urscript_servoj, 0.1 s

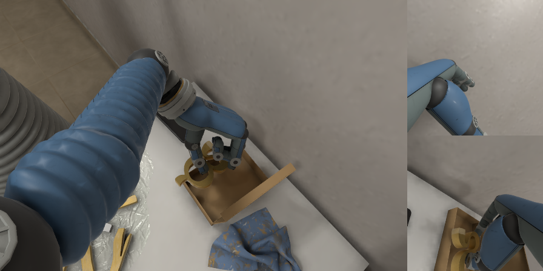R joints 59 74 82 115 21 83 -99, 480 -636 100, -25 -43 -87, 88 -48 -2, 29, tips 27 38 197, 27 114 199, 11 71 104, -18 68 93. L joints 81 21 78 137 -30 93 1, 532 -143 649, 45 -88 17, -86 -47 -17, 154, tips 26 17 196, 37 -167 198, 7 -168 200, -22 -169 194. Torso joints 422. Camera 268 -788 752, 32 33 -89, 78 -63 5
servoj([1.0237, 1.2895, 1.4309, 2.0023, 0.3692, 1.4416, -1.7250]) # right
rq_move(207) # right
set_thumb([0.027, 0.038, 0.197]) # right
set_index([0.027, 0.114, 0.199]) # right
set_middle([0.011, 0.071, 0.104]) # right
set_ring([-0.018, 0.068, 0.093]) # right
servoj([1.4221, 0.3622, 1.3660, 2.3900, -0.5248, 1.6239, 0.0224]) # left
rq_move(0) # left
set_thumb([0.026, 0.017, 0.196]) # left
set_index([0.037, -0.167, 0.198]) # left
set_middle([0.007, -0.168, 0.200]) # left
set_ring([-0.022, -0.169, 0.194]) # left
set_torso([0.422])

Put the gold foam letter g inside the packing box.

servoj([1.0154, 1.2093, 1.4969, 1.8250, 0.4901, 1.5196, -1.6563]) # right
rq_move(232) # right
set_thumb([0.027, 0.042, 0.197]) # right
set_index([0.028, 0.110, 0.199]) # right
servoj([1.4226, 0.3632, 1.3658, 2.3906, -0.5264, 1.6221, 0.0235]) # left
